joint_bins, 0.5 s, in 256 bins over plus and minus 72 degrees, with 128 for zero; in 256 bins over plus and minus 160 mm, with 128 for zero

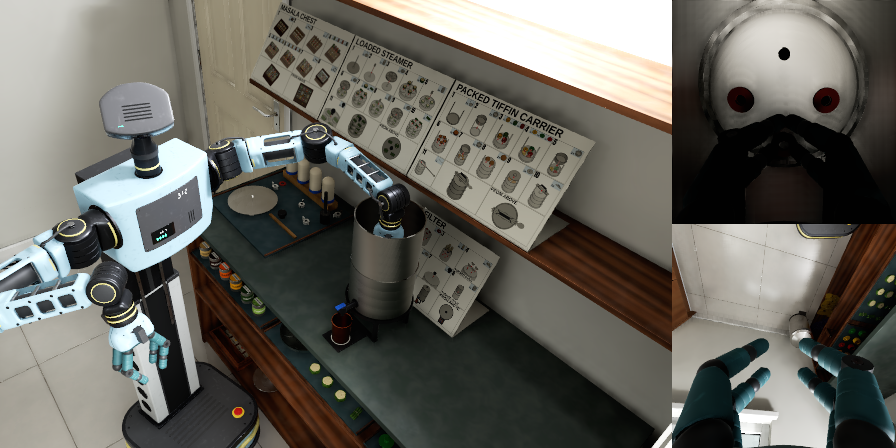R joints 86 90 -68 137 -89 91 137, 383 -309 357, 29 0 -96, 0 100 0, 30, tips 18 -23 131, 19 23 131, -19 23 131, -19 -24 131. L joints 107 49 -115 69 -77 85 45, 560 374 289, -2 4 -100, 88 47 0, 0, tips 18 8 130, 19 -5 130, -19 -14 130, -19 14 130. Torso joints 841. Base. Camera 1083 -660 1317, -44 65 -62, 81 59 5

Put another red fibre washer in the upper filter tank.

128 128 128 128 128 128 128 69 128 128 128 128 128 128 128 128 128 128 128 128 127 128 128 128 128 127 128 0 128 128 128 128 128 128 128 128 128 128 128 128 128 128 128 128
